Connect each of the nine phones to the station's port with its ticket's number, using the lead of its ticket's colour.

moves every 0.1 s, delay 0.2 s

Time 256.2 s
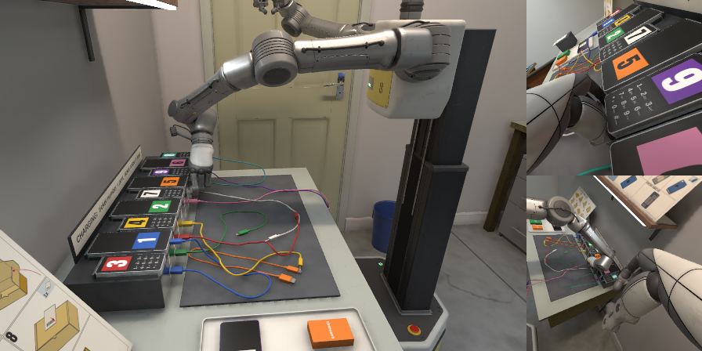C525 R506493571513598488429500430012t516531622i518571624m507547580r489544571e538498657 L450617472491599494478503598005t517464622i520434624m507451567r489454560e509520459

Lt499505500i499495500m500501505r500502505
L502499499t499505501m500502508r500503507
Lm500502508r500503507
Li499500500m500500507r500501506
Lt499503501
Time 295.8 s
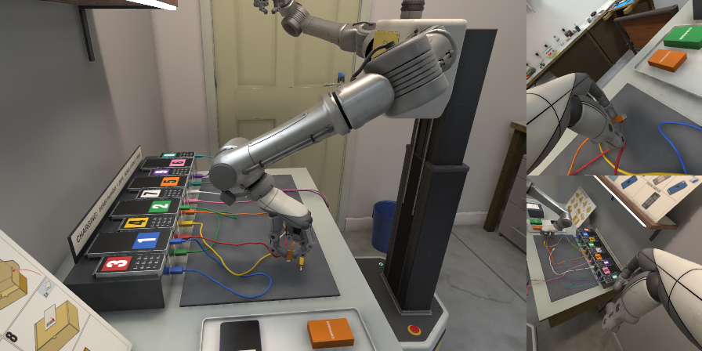C525 R506493571513598488429500430012t516531622i518571624m507547580r489544571e538498657 L514611393503600496403504524000t518461622i519439623m507452568r489454560e558519387

L485454523500516500500t503476489
L483455525500517500500t503476489e487478510
L481459527500517501500t503476489e480473516
L476469533500517501500t503476489e474471522
L472479538500517501500t503476489e468476528
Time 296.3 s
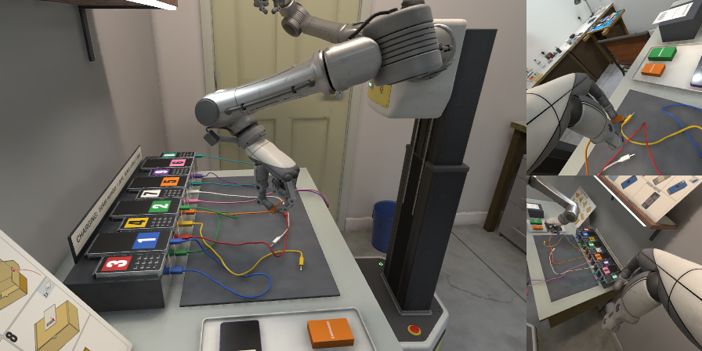C525 R506493571513598488429500430012t516531622i518571624m507547580r489544571e538498657 L506588404500600495413503550000t518461622i519439623m507452568r489454560e555508389

L470489542500517500500t503476489e465486531
L470496543500516500500t503476489e465489534
L469499543500516501500t503476489
L469499542501516502500t503476489
L470499542501516501500t503476489
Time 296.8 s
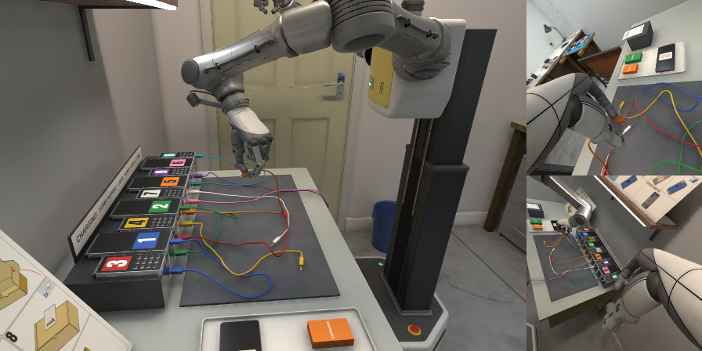C525 R506493571513598488429500430012t516531622i518571624m507547580r489544571e538498657 L490579424498600495433502574000t518461622i519439623m507452568r489454560e539496403

L470500542501516501500t503476489
L470507542501517502500t503476489
L471516539501518502500t503476489
L476527533501518501500t503476489
L480537527501517502500t503476489
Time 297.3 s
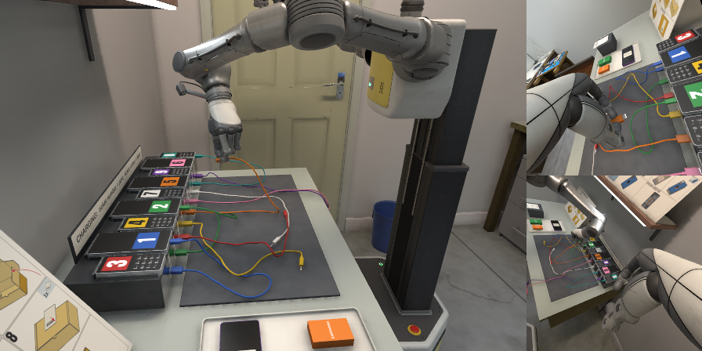C525 R506493571513598488429500430012t516531622i518571624m507547580r489544571e538498657 L473580447496600498458500591000t518461622i519439623m507452568r489454560e524498421

L483541520501515502500t503476489
L484538514501512502500t503476489
L484528507501507501500t503476489
L485517501500503501500t503476489
L490507498t503476489
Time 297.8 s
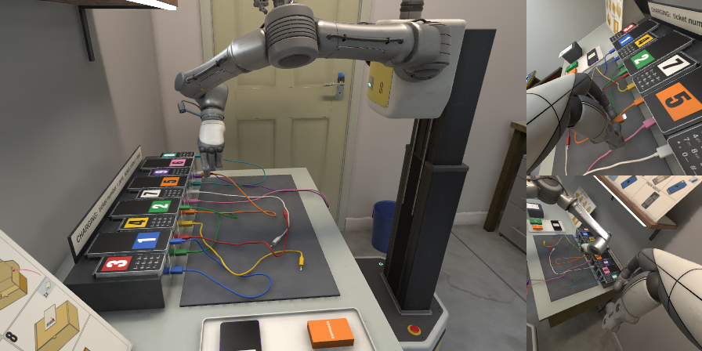C525 R506493571513598488429500430012t516531622i518571624m507547580r489544571e538498657 L461598461494600500486499599000t518461622i519439623m507452568r489454560e516508434

Lt503476489
Lt503476489
Lt503476489
L501500499t503476489
Lt503476489
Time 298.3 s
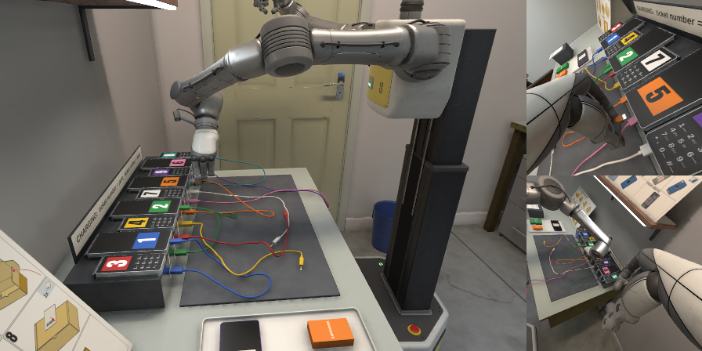C525 R506493571513598488429500430012t516531622i518571624m507547580r489544571e538498657 L456603461494600500489499599000t518461622i519439623m507452568r489454560e514512437

L500499499t503476489
L499499499t503476489
L498499498501500501500t503476489
L498500498t503476489
L498500498t503476489
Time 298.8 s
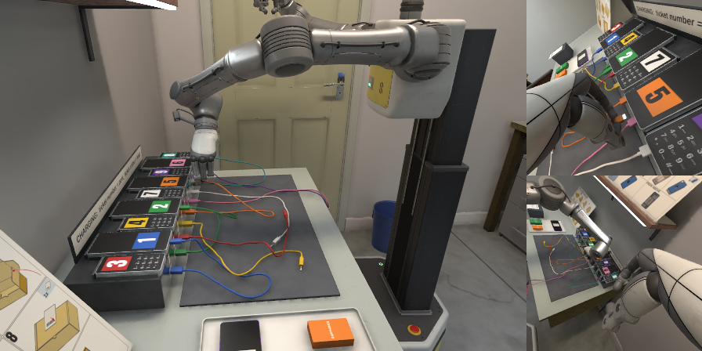C525 R506493571513598488429500430012t516531622i518571624m507547580r489544571e538498657 L456603461493600500489499599000t518461622i519439623m507452568r489454560e514512437

L498500498t503476489
L497499498t503476489
L497499499t503476489
L498499499t503476489
L499499499t503476489
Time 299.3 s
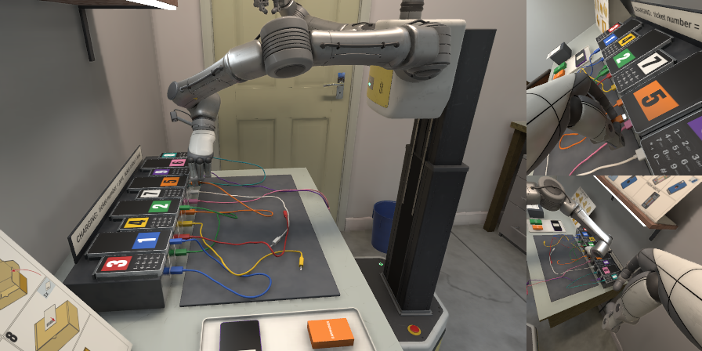C525 R506493571513598488429500430012t516531622i518571624m507547580r489544571e538498657 L454603460493600501489498599000t518461622i519439623m507452568r489454560e514513437

L498499499t503476489
L497499499t503476489
L497499499t503476489
L497499499t503476489
L496500499t503476489
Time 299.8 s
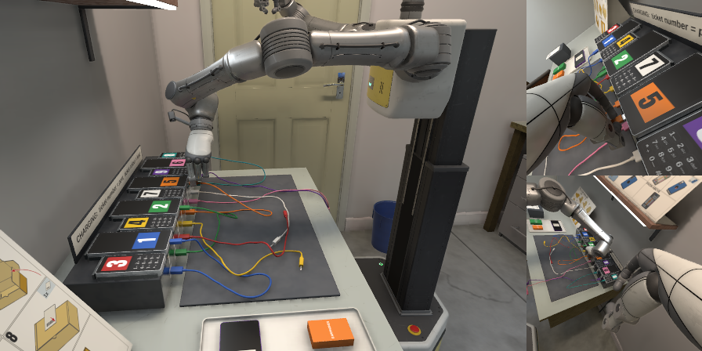C525 R506493571513598488429500430012t516531622i518571624m507547580r489544571e538498657 L452603460493600501489498599000t518461622i519439623m507452568r489454560e514513438

L495500499t503476489
L501500499t503477489
Lt503477490
Lt503477490
Lt503477490
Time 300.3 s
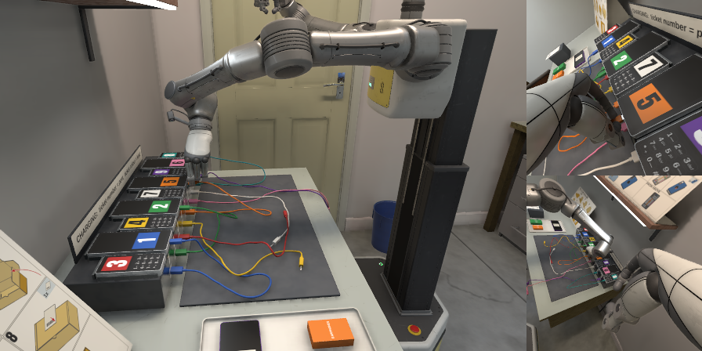C525 R506493571513598488429500430012t516531622i518571624m507547580r489544571e538498657 L452603460493600501489498599000t518460622i519439623m507452568r489454560e514513439

Lt503477490
Lt503477490
L500499499t503477490
L499499499t503477489
L497499499t503477489
L496499499t503477490
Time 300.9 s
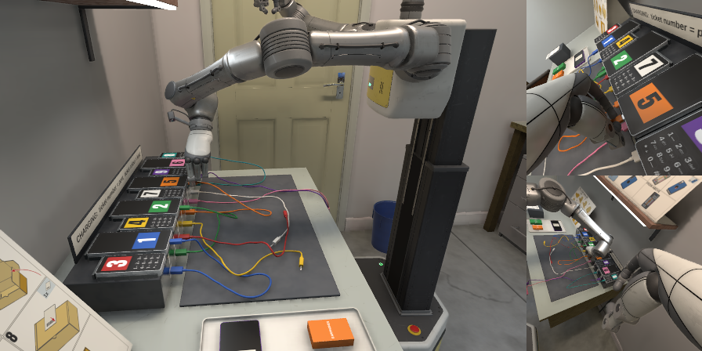C525 R506493571513598488429500430012t516531622i518571624m507547580r489544571e538498657 L452603460493600501489498599000t518460622i519439623m507452568r489454560e514513438

L495499499t502477490
L494500499t503477490
L493500498t503477490
L493500498t503477490
Lt503477490
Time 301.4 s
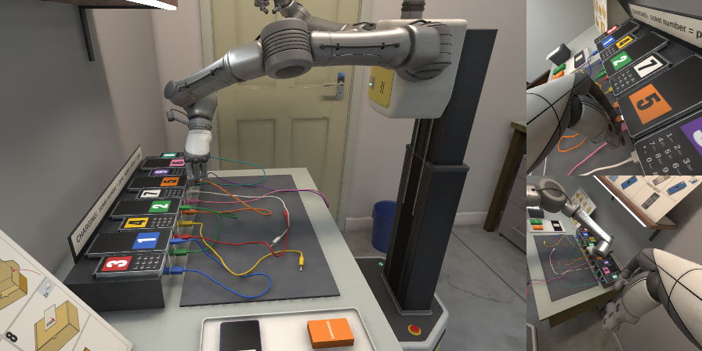C525 R507492571512598488429500430012t516531622i518571624m507547580r489544571e538498657 L452603460493600501489498599000t518460622i519439623m507452568r489454560e513514439

Lt503477489
Lt503477489
Lt502480491i504519489
L498499499t501491497i502509496
L501499499t500501500i500501500
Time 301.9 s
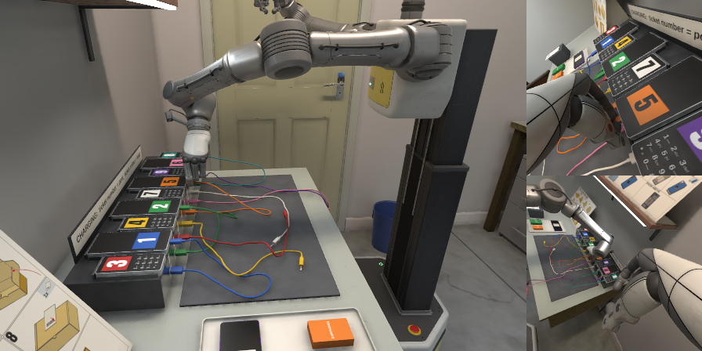C525 R507493571513598488429500430012t516531622i518571624m507547580r489544571e538498657 L451603460493600501489498599000t518460622i519439623m507452568r489454560e513514440

Li500499500
L501500500
Lt500500499
Lt500502500i500499500
Lt499505500i499495499m500501502r500501502
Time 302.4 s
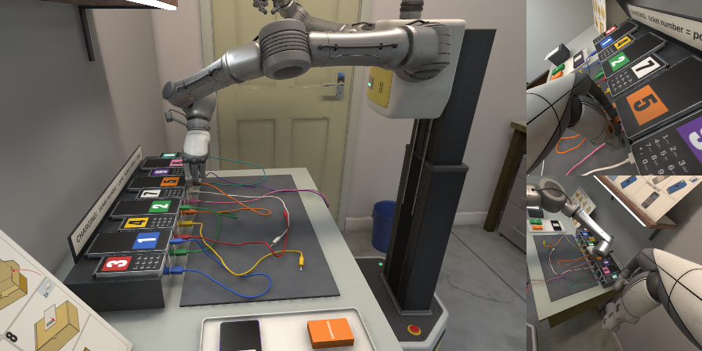C525 R506493571513598488429500430012t516531622i518571624m507547580r489544571e538498657 L450603460493600501489498599002t518462622i519437624m507452568r489454560e513514439

Lt499505500i499494499m500501506r500501506
L501499499t499503500i499495500m499500506r500503507
L502499498i500499501m499500507r500502507
Lm500500506r500501505
Lm500500502
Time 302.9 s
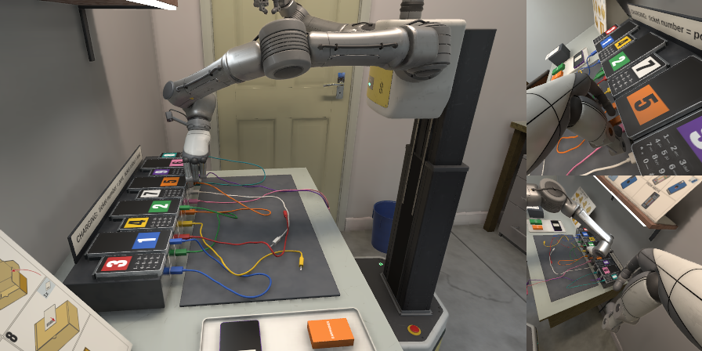C525 R506493571513598488429500430012t516531622i518571624m507547580r489544571e538498657 L451603460493600501489498599010t517467622i518431623m507453574r489456567e513514439

Lm500500502r500500502
Lm500500502
L503495499
L509485500
L518477499500498500500
L532475495500495500500
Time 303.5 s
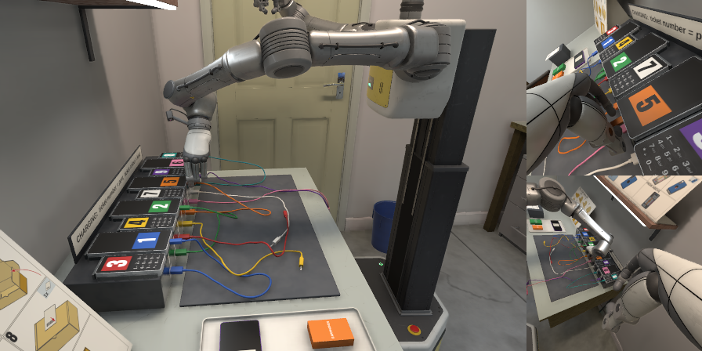C525 R506493571513598488429500430012t516531622i518571624m507547580r489544571e538498657 L452602460493600501489498599009t517467622i518431624m507453580r489457571e514513438

L543478487500491499500
L548487475501485498500
L549494466501480498500
L549499462500479497500
L549500461500479497500
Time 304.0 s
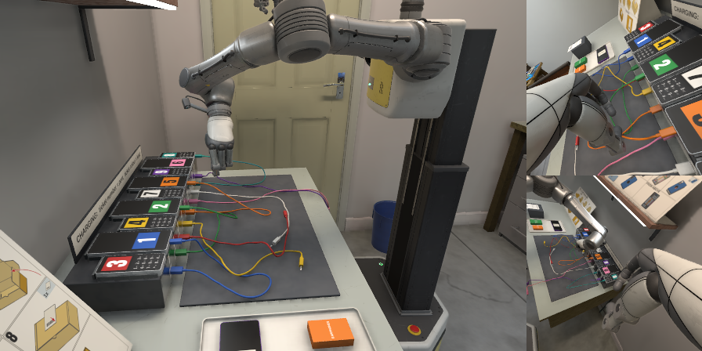C525 R506493571513598488429500430012t516531622i518571624m507547580r489544571e538498657 L471592453493600500472498596009t517467622i518431624m507453580r489457571e520504425

L549500462501479497500
L549502463501479497500
L549508463500478497500
L544517466501478497500
L535528473501480497500e518512482
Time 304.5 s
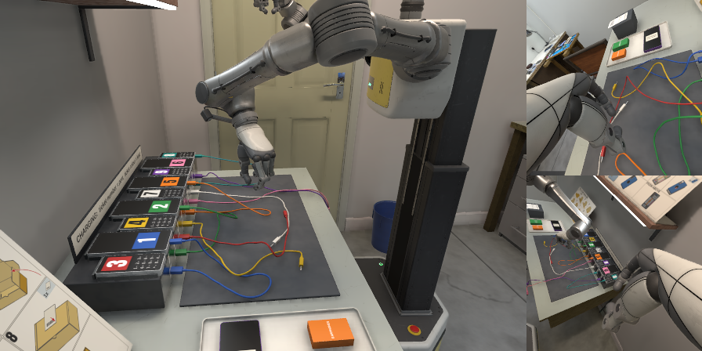C525 R506493571513598488429500430012t516531622i518571624m507547580r489544571e538498657 L496592433496600499438498579009t517467622i518431624m507453580r489457571e535503405

L525533480501483498500
L517529487500487499500
L511520493500492499500
L506509497
L502501500500499500500
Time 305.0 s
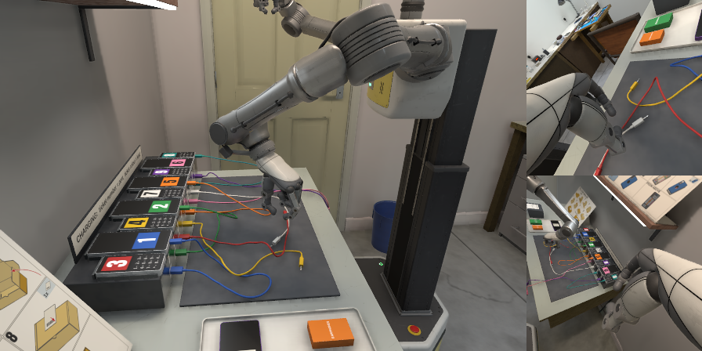C525 R506493571513598488429500430012t516531622i518571624m507547580r489544571e538498657 L511607422499600500417500556009t517467622i518431624m507453580r489457571e545509396

hold
hold
L501499500
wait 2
L500499501
hold
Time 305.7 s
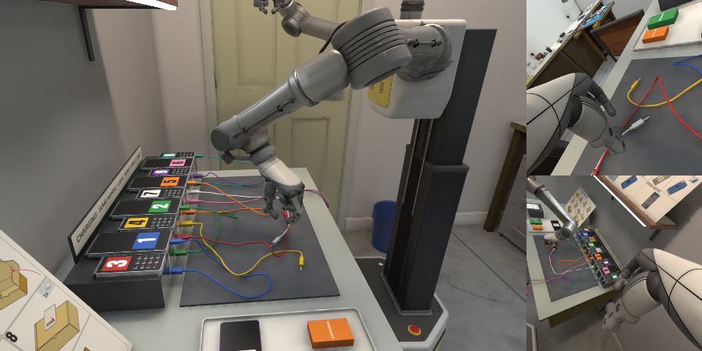C525 R506493571513598488429500430012t516531622i518571624m507547580r489544571e538498657 L512608421500600500416500555009t517467622i518431624m507453580r489457571e546510395

hold
hold
L499507496499500500500t500498500i500503500
L496515492497499499500i500503499
L495521491496499499500t501491497i502510496m500500498r500499498
L495522493497500499500t500498500i500502500m500500501r500499500
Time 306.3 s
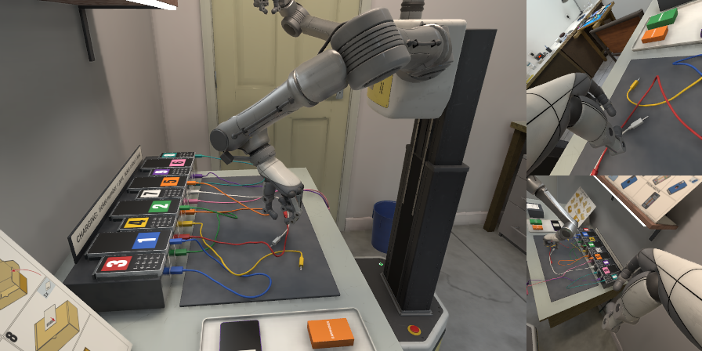C525 R506493571513598488429500430012t516531622i518571624m507547580r489544571e538498657 L511609421500600499416500555009t517467622i518432624m507453580r489457571e545511396

L499519496t500496499i500504499m499500500r500500499
L501513499t500502502i499496502m500500501r500501501
L502506499
Lr500500501
hold
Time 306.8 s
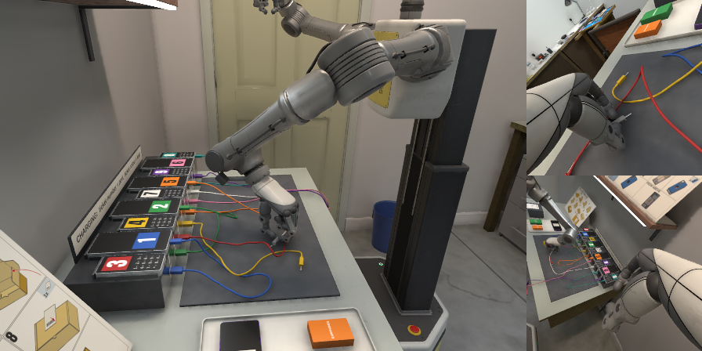C525 R506493571513598488429500430012t516531622i518571624m507547580r489544571e538498657 L509620417502600495416504554001t518462621i519437623m507453580r489456570e541518399

Lt500501500
hold
hold
Lt500497500i500502500
L501500501t501495500i501505500
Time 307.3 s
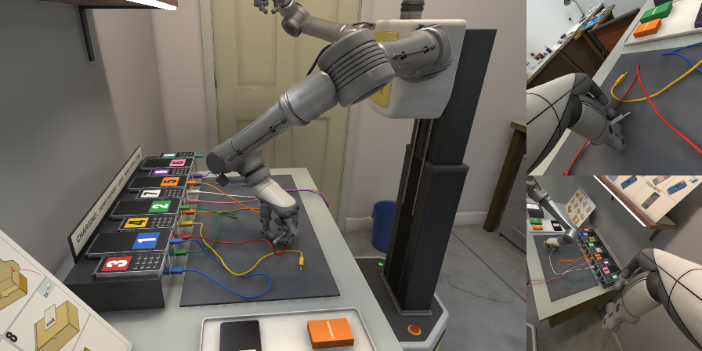C525 R506493571513598488429500430012t516531622i518571624m507547580r489544571e538498657 L509620417502600495416504554004t517464622i519434624m507453580r489457571e541518399

hold
Lt501495500i501505500
Lt500497499i500503499
Lt501488495i501512494m500500498r500500498
Lt502479490i503520488m500500496r500500497
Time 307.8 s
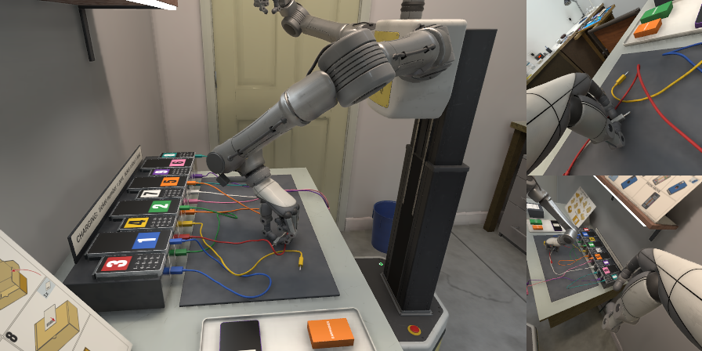C525 R506493571513598488429500430012t516531622i518571624m507547580r489544571e538498657 L510620417502600495416504554000t518460623i519437624m507453580r489457571e541518399

Lt503476488i505523486r500500497
Lt503476489m500500497r500500497
Lt503477489m500500497r500500497
L501500500t503476489m500500497r500500497
Lt503476488m500500497r500500497
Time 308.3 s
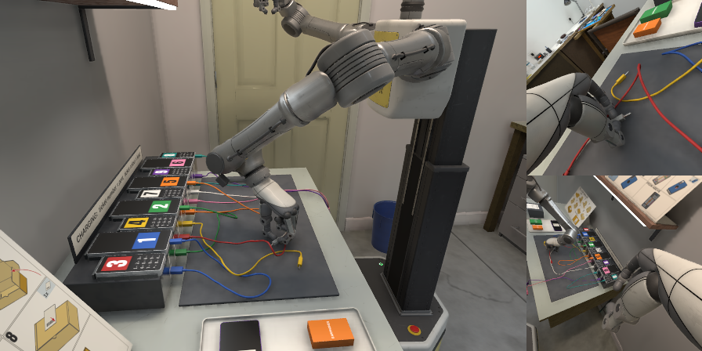C525 R506493571513598488429500430012t516531622i518571624m507547580r489544571e538498657 L509621417502600495416504554000t518458622i520439623m507453576r489456568e541519399

L501499500t503476488m500500497r500499497
L501495500t503476488m500500497r500499497
L501490500t503476488m500500497r500499497
L501485500t503476488m500499498r500499498
L501485500t503476488m500499498
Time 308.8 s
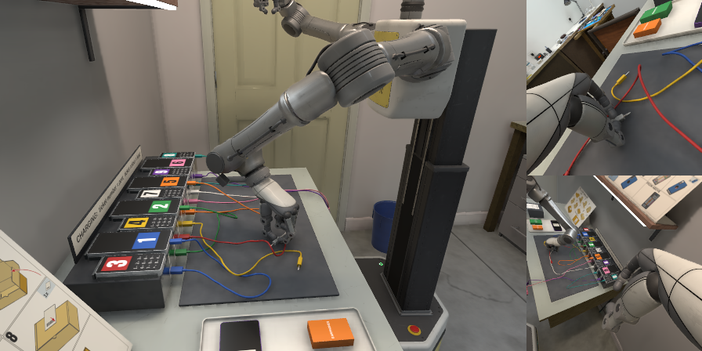C525 R506493571513598488429500430012t516531622i518571624m507547580r489544571e538498657 L509620417502600495416504554000t518458622i519439623m507453571r489456563e541518399

L501491500t503476488m500499499r500498499
L501497501t503476488m500499499
Lt503476488
Lt503476488
Lt503476488
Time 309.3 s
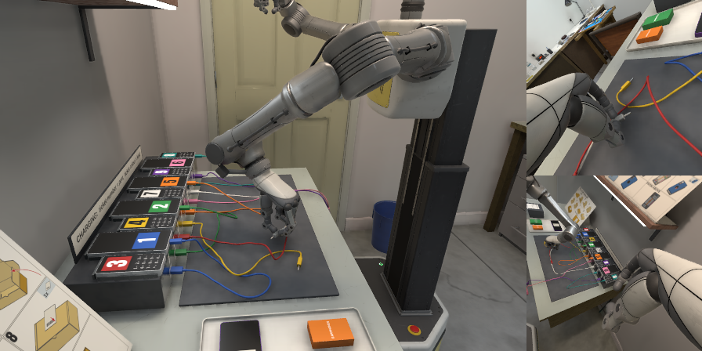C525 R506493571513598488429500430012t516531622i518571624m507547580r489544571e538498657 L509615417502600495416504554000t518458622i519439623m507452568r489453560e542515398

Lt503476488
L501497501t503476488
L501488503500501500500t503476488
L502477508500503501500t503476488
L503469519499506502500t503476488
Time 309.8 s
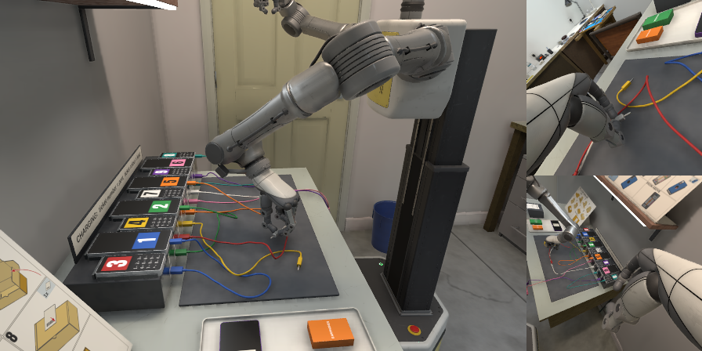C525 R506493571513598488429500430012t516531622i518571624m507547580r489544571e538498657 L509614417502600495416504554000t518458622i519439623m507451568r489453560e542515398

L504464529499510503500t503476488
L504463536499513503500t503476488e492479509
L503463539499515502500t503476488e488480513
L500465541499517502500t503476488e484481518
L498466541499518502500t503476488
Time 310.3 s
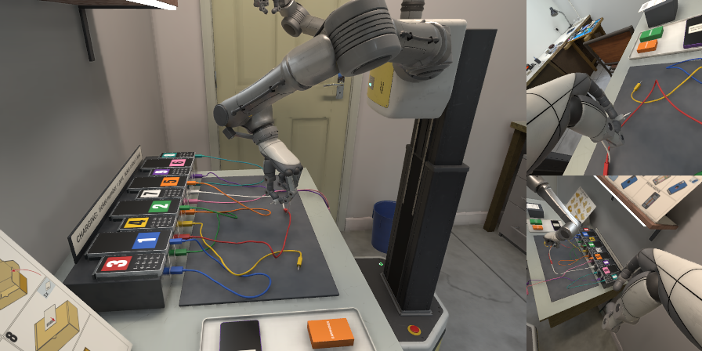C525 R506493571513598488429500430012t516531622i518571624m507547580r489544571e538498657 L510597431496600494426501568000t518458622i519439623m507451568r489453560e542506398

L496466541499519502500t503476488
L492468539499520502500t503476488e480476529
L480479532500521501500t503476488e480477531
L467490523501521499500t503476488e483487526
L459507507501515496500t503476488e486502517
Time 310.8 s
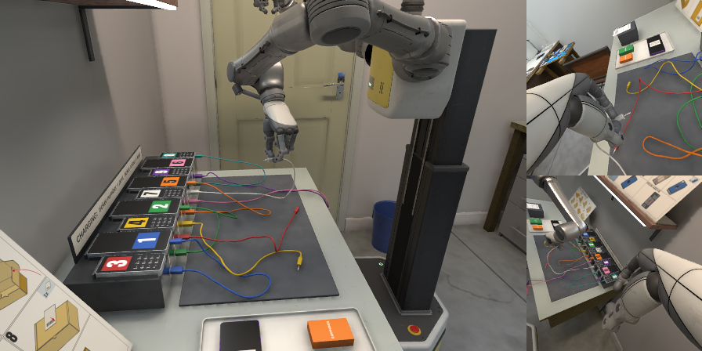C525 R506493571513598488429500430012t516531622i518571624m507547580r489544571e538498657 L506580452490599495455500589000t518458622i519439623m507451568r489453560e534495410

L456519492501510495500t503476488
L456526484502507495500t503476488
L457527481502505496500t503476488
L458528481501505496500t503476488
L459527483501505496500t503476488
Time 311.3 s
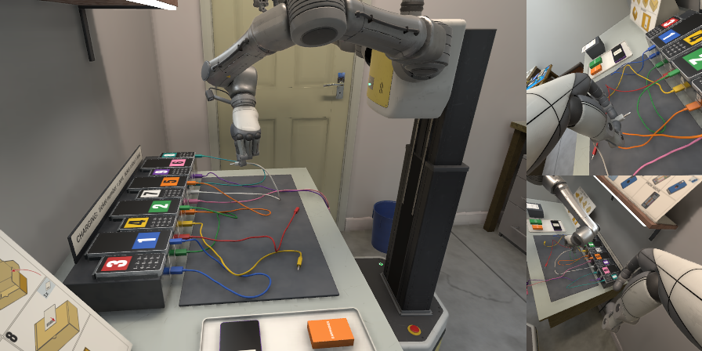C525 R506493571513598488429500430012t516531622i518571624m507547580r489544571e538498657 L484587452498600499476500597000t518458622i519439623m507451568r489453560e526495419

L462527485501505497500t503476488
L466525487501504498500t503476488
L474518491500502499500t503476488
L481512495t503476488
L491506497t503476488
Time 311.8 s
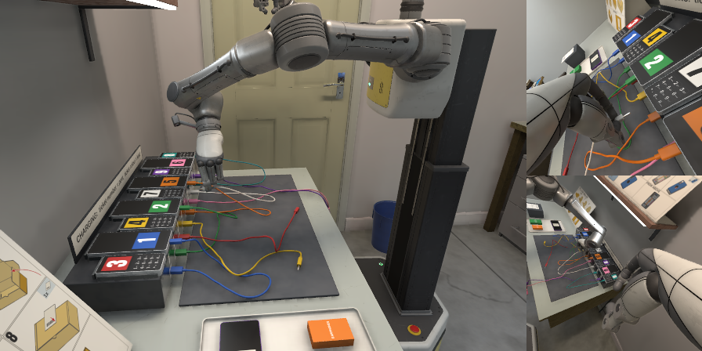C525 R506493571513598488429500430012t516531622i518571624m507547580r489544571e538498657 L464600445506600501484500599000t518458622i519439623m507451568r489453560e520507426

Lt503476488
Lt503476488
Lt503476488
Lt503476488
Lt503476488
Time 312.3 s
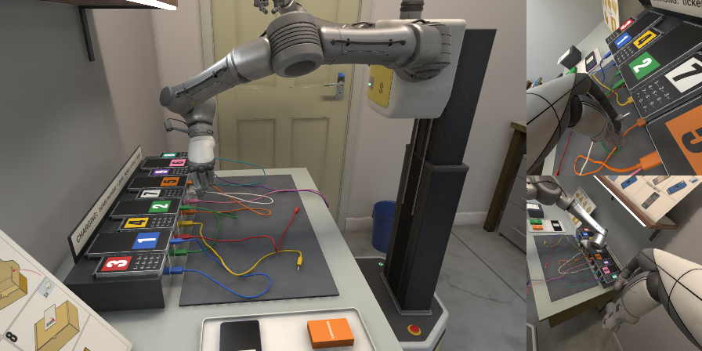C525 R506493571513598488429500430012t516531622i518571624m507547580r489544571e538498657 L460603444505600500484501599000t518458622i519439623m507451568r489453560e518511429

Lt503476488
L499499499500500502500t503476488
L497499499500499504500t503476488
L496499499500499505500t503476488
L497500498500500504500t503476488
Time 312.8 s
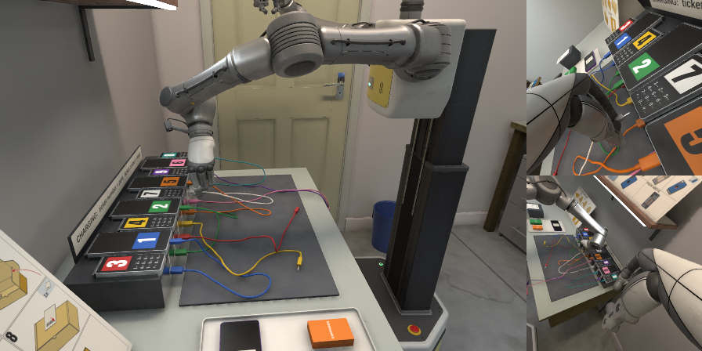C525 R506493571513598488429500430012t516531622i518571624m507547580r489544571e538498657 L459603444503600500484500599000t518458622i519439623m507451568r489453560e518511429

L497500499t503476488
L497499499500500501500t503476488
L498499500t503476488
L498499500t503476488
L498499500t503476488
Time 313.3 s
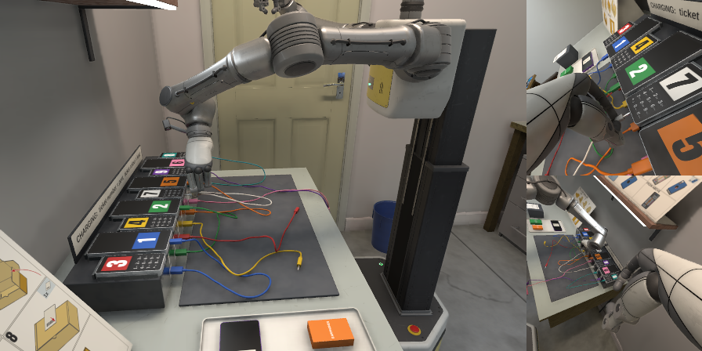C525 R506493571513598488429500430012t516531622i518571624m507547580r489544571e538498657 L457603443499600500484500599000t518458622i519439623m507451568r489453560e518511429

L498499499t503476488
L498499499t503476488
L496499499t503476488
L495499499t503476488
L494499499t503476488
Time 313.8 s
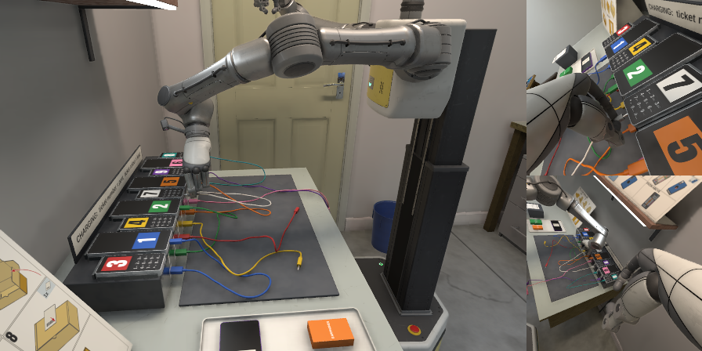C525 R506493571513598488429500430012t516531622i518571624m507547580r489544571e538498657 L455603443499600500484500599000t518458622i519439623m507451568r489453560e517511430

L495499499t503476488
L501499500t503476488
Lt503476488
Lt503476488
Lt503476488
